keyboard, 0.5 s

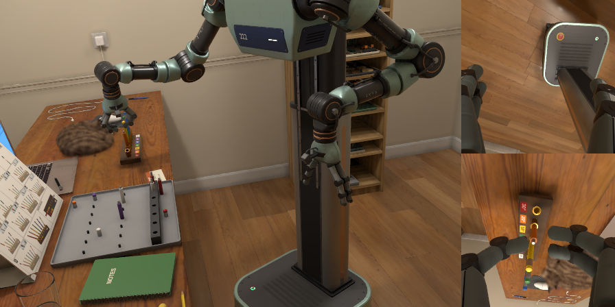R -458 524 1515, -6 95 30, -93 6 -37, 20, tips 0 -19 129, 12 18 130, -12 18 130. L 206 588 1048, 0 100 0, -57 0 82, 126, tips 0 75 145, 12 -74 147, -12 -74 147. Base. Camera 1429, -4 40 92, 100 9 0

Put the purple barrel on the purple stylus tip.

R> d14 f11 s118 k6 q5 l2 x3 thumb 0 0 2 index 0 -1 1 middle 0 -1 1
